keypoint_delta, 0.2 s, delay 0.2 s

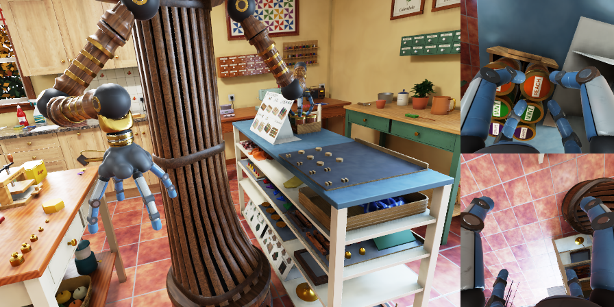R -280 350 633, 0 100 0, 73 0 68, 195, tips 0 -110 179, 109 0 179, 0 109 179, -109 0 179. L 432 373 1782, 0 100 0, -30 0 -95, 68, tips 0 44 179, 44 0 179, 0 -44 179, -44 0 179. Base. Camera 505, -3 33 94, 100 9 0

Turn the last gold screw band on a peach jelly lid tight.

R500500500m500500500 L500505500499500495502500503t500501500i501500500m500499500r499500500 B500500500
